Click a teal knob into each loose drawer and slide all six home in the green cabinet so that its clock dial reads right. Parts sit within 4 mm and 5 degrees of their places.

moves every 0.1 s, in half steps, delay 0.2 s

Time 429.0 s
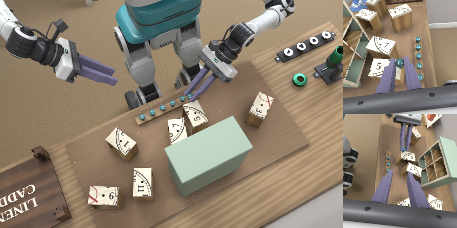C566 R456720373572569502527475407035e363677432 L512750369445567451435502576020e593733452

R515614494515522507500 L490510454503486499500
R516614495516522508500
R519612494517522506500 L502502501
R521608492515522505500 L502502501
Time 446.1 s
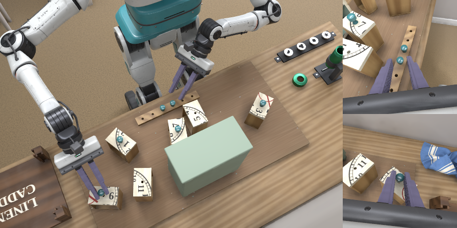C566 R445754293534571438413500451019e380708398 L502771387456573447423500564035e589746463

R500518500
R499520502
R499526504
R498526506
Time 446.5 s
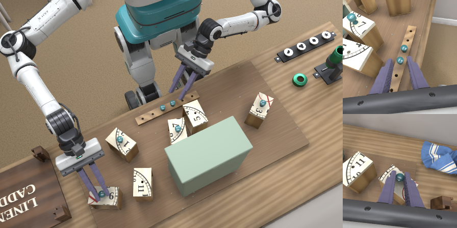C566 R445757293535571438413500451019e380709398 L502770387456573447423500564035e589746463

R498528506
hold
hold
hold
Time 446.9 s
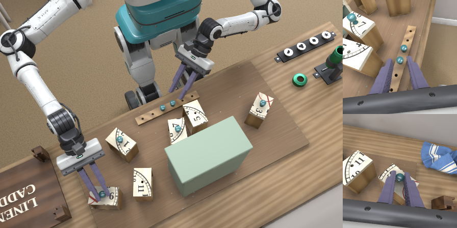C566 R445758293535569436413499451019e380709398 L502770388456573447423500564035e589746463

R499514504 L492522487
R500504500506498502515 L483544475
R500502500 L480546477
L485536482500502500500
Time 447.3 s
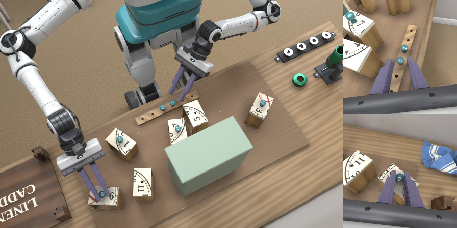C566 R445758293535570437413500451019e380709398 L500775385456573448423500564035e587748463

L492520491
R500498500
L500500500
L500500500500498500465
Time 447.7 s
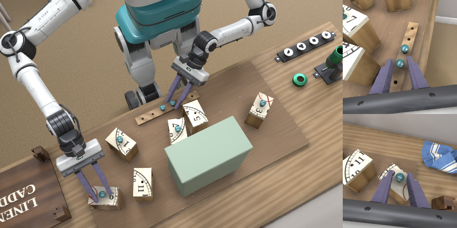C566 R445758293535570438413500450034e380709398 L498780383456573448424500565035e585749462

hold
L500500500
hold
hold
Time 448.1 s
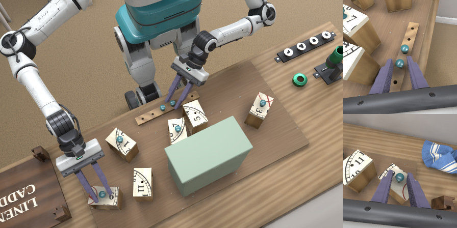C566 R445758293535570438413500450034e380709398 L498780383456573448423500564022e585749462

hold
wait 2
R497476516 L500474500497502501500
R496452537 L504446499495502503500
R508444566499494502500 L514422503488504504500
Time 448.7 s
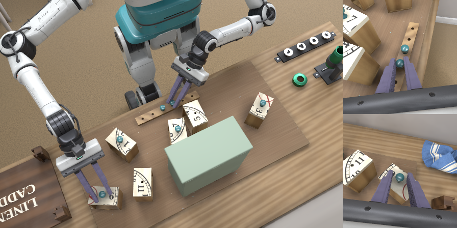C566 R445756294535571439413500450034e379708399 L498778382456572447424500565020e585749462

R525456589501484504500 L527408502483504507500
R540470602500476506500 L544406500487498506500
R549484607500470506500 L563414495495492503500
R553498606501464504500 L579434484506486500500
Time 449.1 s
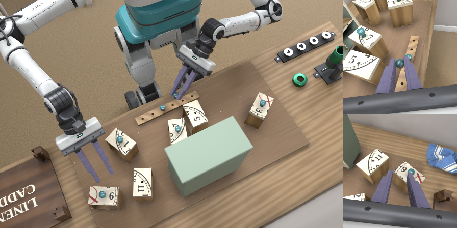C566 R449746312539571442419497442034e372698407 L504759383452565441424503565020e592744463

R555508607503462505500 L584456469514480496500
R555516607503462503500 L567484457516482495500
R553524606504462501500 L545506454513486494500
R554530604504460501500 L523510470506492496500
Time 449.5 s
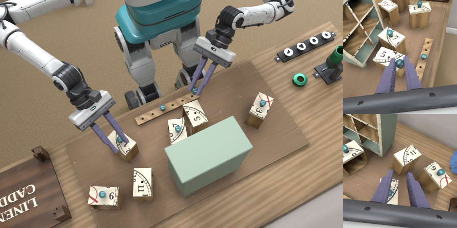C566 R461747335550573454437494422034e368692413 L520749377461571441417500556020e598735460

R554536604504462499500
R550540605503464497500
R546546602504466495500
R546552597504468495500
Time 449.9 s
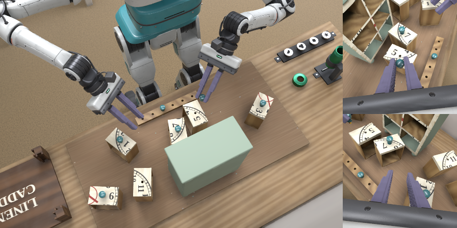C566 R473755358561574471461496408034e368690414 L523750373464573442415500553020e597734458

R546556591504472495500
R541556568504480495500
R534552545503486497500
R520532521
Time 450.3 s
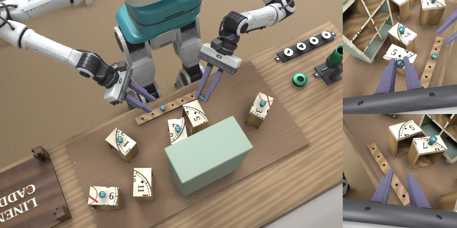C566 R482766377568572486481499402034e369695411 L523750373464573442415500553020e597734458

R506510506500498500500
hold
hold
R501500498 L485504474
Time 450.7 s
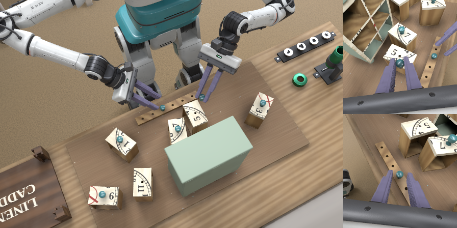C566 R485771380569572489484500401034e370699409 L523750373464573442415500553020e597734458

L472510451
L473514455
L484514472500498500500
L492510487
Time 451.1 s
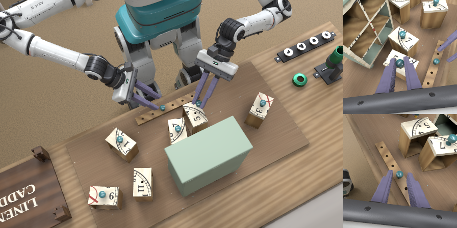C566 R485771380569572489484500401034e370699409 L519753365464573442415500553020e592734452

L496508494
L501512498
L502518501
L501520503
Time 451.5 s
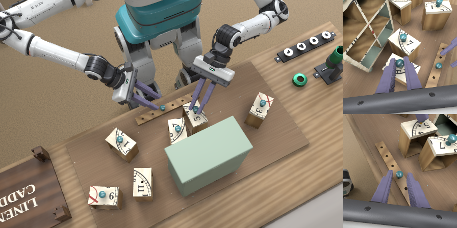C566 R485771380569572489484500401034e370699409 L518755364464573442415500552020e591735451

L499520502
L501522503
L503526505
L503528505
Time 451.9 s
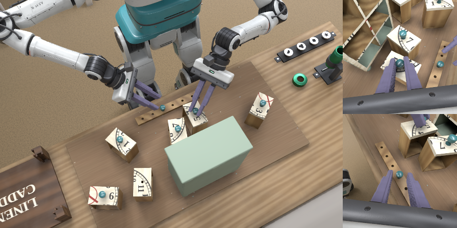C566 R485770380569572489484500401034e370699409 L518758364464572441415500552020e591737453

hold
hold
L501514503
L502498501
L506478502505496497500
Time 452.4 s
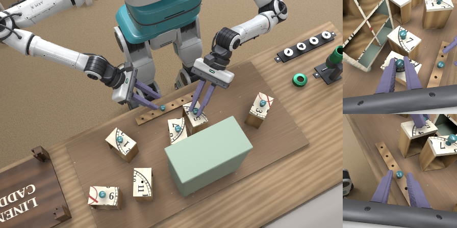C566 R485771380569572489484500401034e370699409 L518758364464571440415500552020e591737454

R500498500 L515454507503490499500
L540442526502482501500
L570450542502474501500
L591482551500474500500
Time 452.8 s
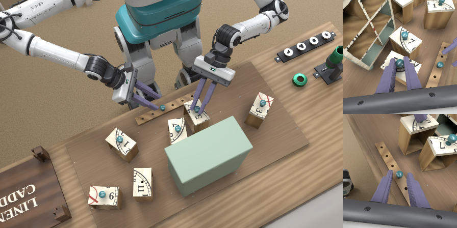C566 R485771380569572489484500401034e370699409 L520752365467573440412500548020e593733453

L592514552500478500500
L573538541500486500500
L548546526
L523540512498500499500
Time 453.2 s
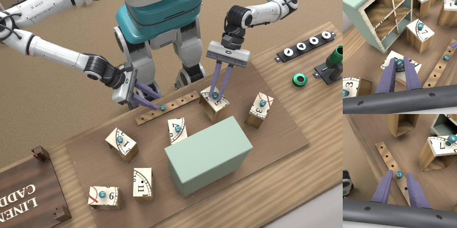C566 R485770380569572489484500401034e370699409 L537749375477573436405499533020e601734463

L509528503498500499500
L502516501
hold
hold
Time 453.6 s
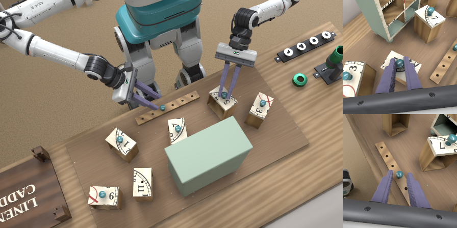C566 R485771380569572489484500401034e370699409 L544758378479573435405500530020e605737473

R513522498 L500500500500500500515
R527542496
R529546495
R523536495
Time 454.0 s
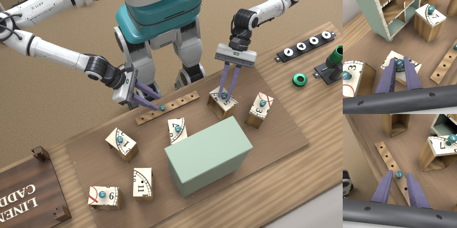C566 R487774380569572489484500401034e372705407 L544758378479573435405500530020e605737473

R513520498
hold
hold
R498500499500502500465
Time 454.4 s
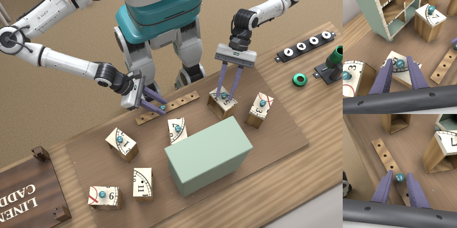C566 R491780379569572489484500401034e375711405 L544758378479573435405500530035e605737473

hold
hold
hold
hold
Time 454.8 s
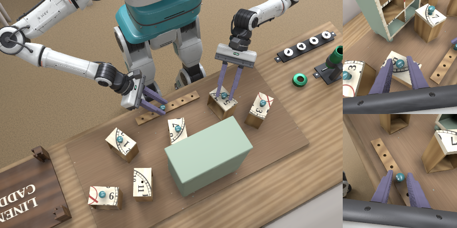C566 R491780379569572488483500401034e375710405 L544758378479573435405500530035e605737473

hold
hold
hold
R501472498 L511474510
R499442491 L528452516
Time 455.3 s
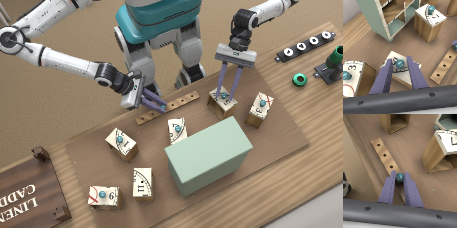C566 R491780379569572488483500401019e375710405 L544758378479573435405500530035e605737473

R489422469496512501500 L555454506498510506500
R482418441494526500500 L577472490496520511500
R479428417492534499500 L583480485496526511500
R476442399492538497500 L575486489495532509500
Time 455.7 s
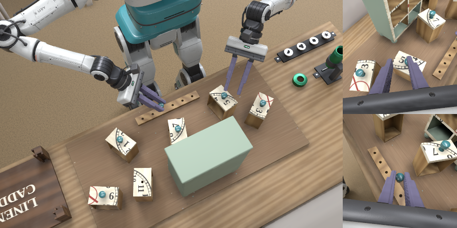C566 R489765372567571480474497404019e372703407 L555749379471571436407496537035e612731480

R470456387494544498500 L568488491494536506500
R466466386497546497500e511504485 L563492494492538504500
R464474385499546497500 L558494496493542502500
R460478386503544499500 L556498497494546500500
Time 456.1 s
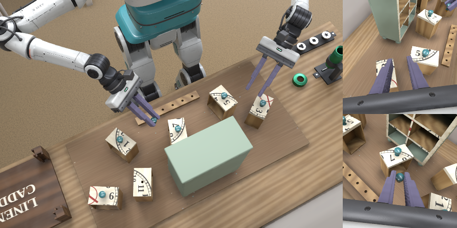C566 R482754349558569457445495417019e373702405 L571747377452566443420494560035e615726485

R455484388505542497500 L556502495495548496500
R456486393505540497500 L554506497496548494500
R464494404504532499500 L550512495497546495500
R475500422504524499500 L542520493497544495500
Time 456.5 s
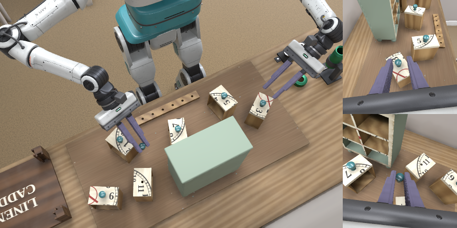C566 R473750324543570443421499438019e378707399 L583747376435565461446497584035e613723474

R487504456502514501500 L520526492497540495500
L497528491500534494500
L494518494502520494500
R499500502500500500500
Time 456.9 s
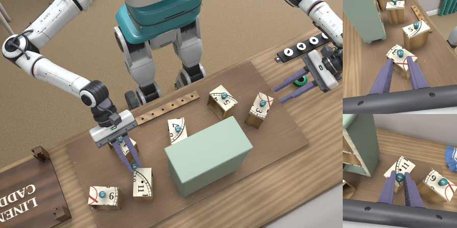C566 R469750313536572440415500448019e383710395 L587751375427566481474499597035e606715455

hold
hold
R517504474 L500502500
R532510449
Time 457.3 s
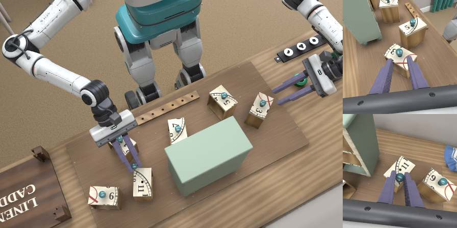C566 R469750313536572440415500448019e383710395 L587752374428567484477499597035e605714453

R530514453
R518512470
R506510487
R502510494
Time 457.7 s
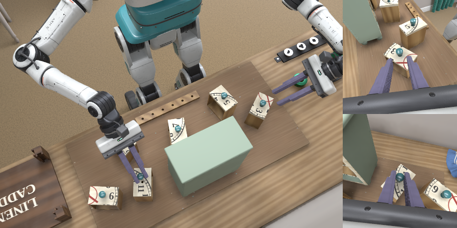C566 R475753304536572441415500448019e391715389 L587752374428567483477499597035e605714454

R501514498
R500516500
R499518502
R499520502
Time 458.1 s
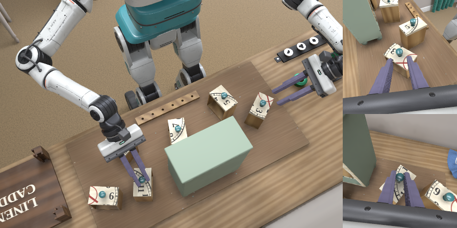C566 R475756304536572440415500448019e392716390 L587752374428567483477499597035e605714454

R499524502
R496526505
R496528505
R496528505506500502500
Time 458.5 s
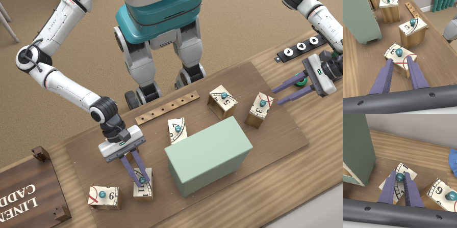C566 R475758304537570439415499448019e391717391 L587752375428567483477499597035e605714454

hold
hold
R499514502
R500502500505500504515
R500500500
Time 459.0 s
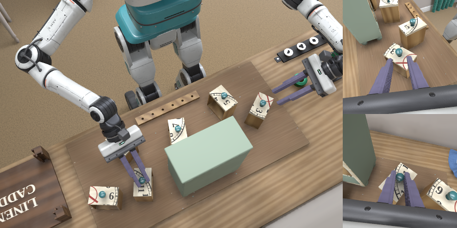C566 R475758304537570439415500448019e391717391 L587752375428567483477499597035e605714454

R500500500504500501500
R500500500
hold
hold
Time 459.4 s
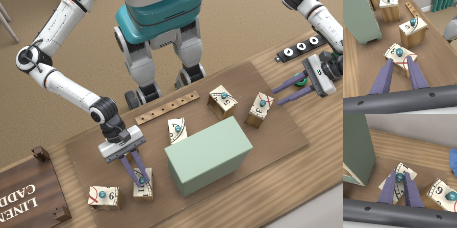C566 R475758304537572440415500448019e391717390 L587752374428567483477499597035e605714454

hold
hold
R499496502
R489476513499498502500
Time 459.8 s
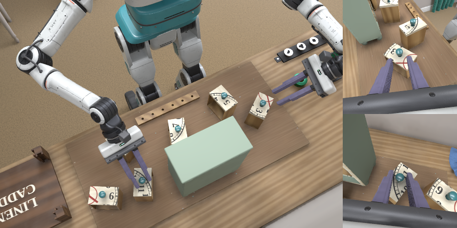C566 R475758304537572441415500448034e391717390 L587752374428567483477499597035e605714454

R475456530501494503500
R453456548504482508500
R436470561506470513500
R429484563507462511500
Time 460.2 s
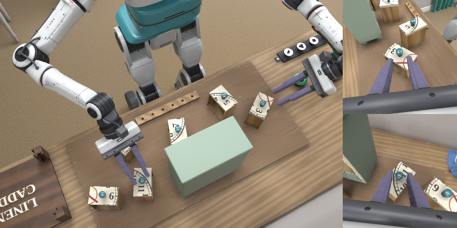C566 R471752308538573443417499444034e385711393 L587752374428567483477499597035e605714454

R431494561506458506500
R437498557506460502500
R444498553504462499500
R449500551503462497500
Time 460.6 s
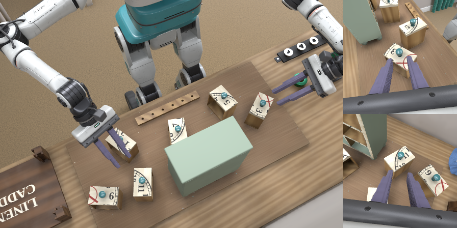C566 R456749322546578457436496423034e372698406 L587752374428567483477499597035e605714454

R454502550503464492500
R458502549499466489500
R467504550497466489500
R492512544498468487500
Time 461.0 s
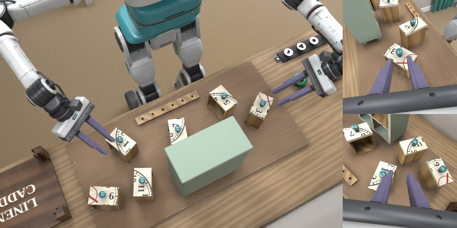C566 R445749333559576473459500409034e367688417 L587752374428567483477499597035e605714454

R515518532498472487500
R516514516498482493500
hold
R501500503
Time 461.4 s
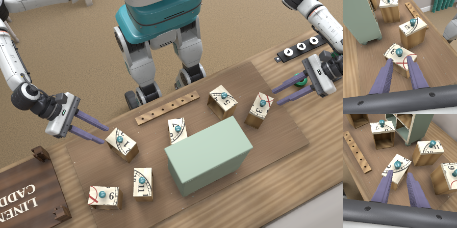C566 R444751341570570485479500402034e366687417 L587752374428567483477499597035e605714454

R499500502500500500500
hold
hold
R529512495
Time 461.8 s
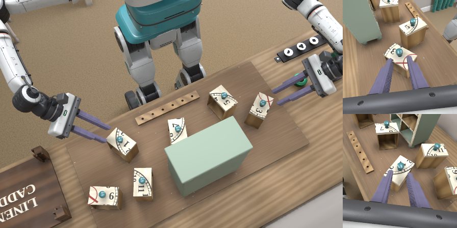C566 R445751342570570486481500402034e366687418 L587752374428567483477499597035e605714454

R556524489
R559530488
R543528491
R522518497
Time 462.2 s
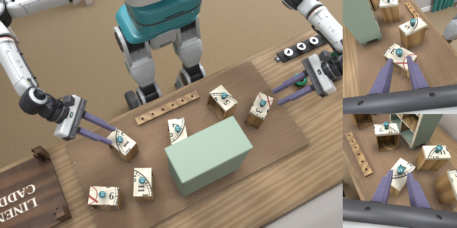C566 R451754341570570486481500402034e368691414 L587752374428567483477499597035e605714454

hold
hold
R500500500500500500465
R500500500
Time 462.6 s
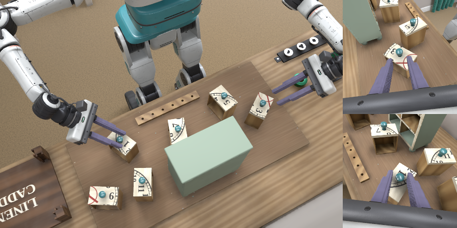C566 R457758339570570486480500402034e369695411 L587752374428567483477499597035e605714454

hold
hold
hold
hold
hold
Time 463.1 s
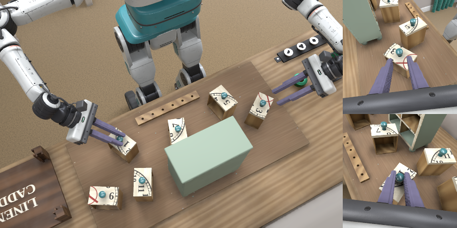C566 R457758339570570486480500402019e369695411 L587752374428567483477499597035e605714454

hold
R501476503495494503500
R506452508486488504500
R515438513475478506500
R525436519466470506500
R537444523460466506500
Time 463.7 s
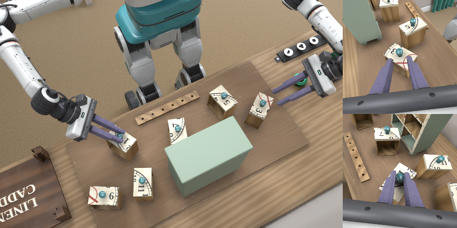C566 R457751341570570485487492401019e369694412 L587752374428567483477499597035e605714454

R542458525458466505500
R544470525457466503500
R544478527456466500500
R544484527454468498500
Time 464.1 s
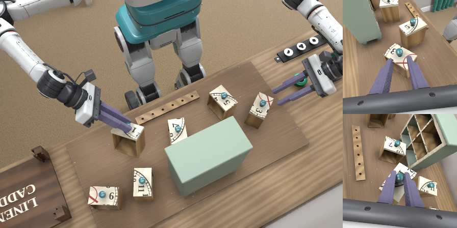C566 R467740346571568481516459410019e368691414 L587752374428567483477499597035e605714454

R542490526454470498500
R541494524454472499500
R539496521452474499500
R537500521453474497500
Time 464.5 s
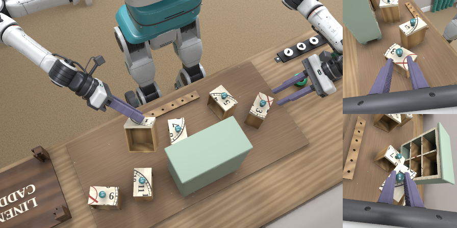C566 R476737352576560475534431436019e367689416 L587752374428567483477499597035e605714454

R538500519453476497500
R539502515450478498500
R540502511450478498500
R540502507450478498500
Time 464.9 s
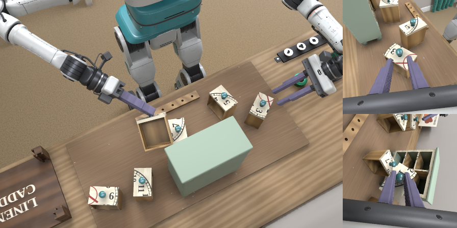C566 R485738356582548469541413473019e367689415 L587752374428567483477499597035e605714454

R539502502452480499500
R535500497458484499500
R526502492466490499500
R513502492482494498500
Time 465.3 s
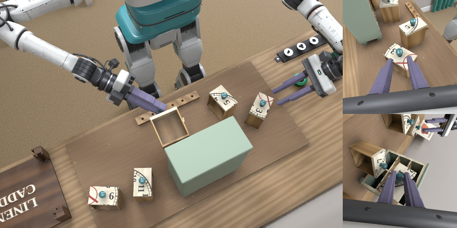C566 R493738356587536467542410511019e369695411 L587752374428567483477499597035e605714454

R503500497494498500500
hold
hold
hold
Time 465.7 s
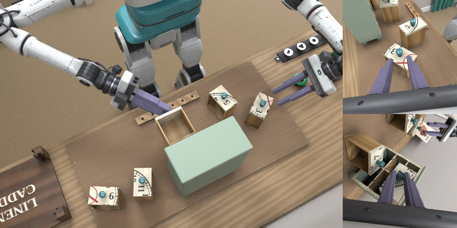C566 R495738355588533466541411520019e370697410 L587752374428567483477499597035e605714454

R503498491499502497500
R506498483
R510500476
R511498474
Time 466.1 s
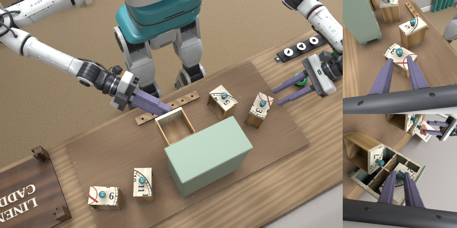C566 R496738354588532465540411520019e371698409 L587752374428567483477499597035e605714454

R508498484
hold
hold
hold
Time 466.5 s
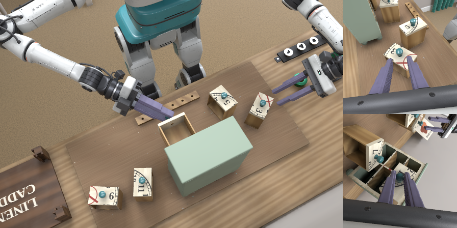C566 R497738350588532465541411520019e372701407 L587752374428567483477499597035e605714454

R508500484
R516500465e518518477
R522500453e527524469
R526500446e532532466
R526500446e534532467
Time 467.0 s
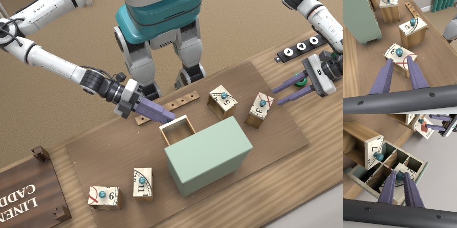C566 R500738345588532466540411520019e376705402 L587752374428567483477499597035e605714454

R523500449e533528471
R518498458e527520477
R515500467
R509500478
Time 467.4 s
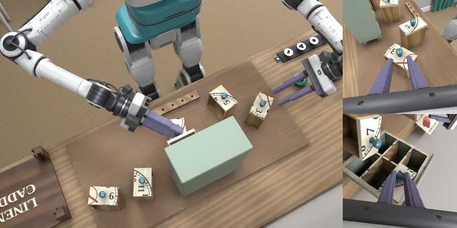C566 R506738334588532466540411520019e383711396 L587752374428567483477499597035e605714454

R506498487
R502498494
hold
hold
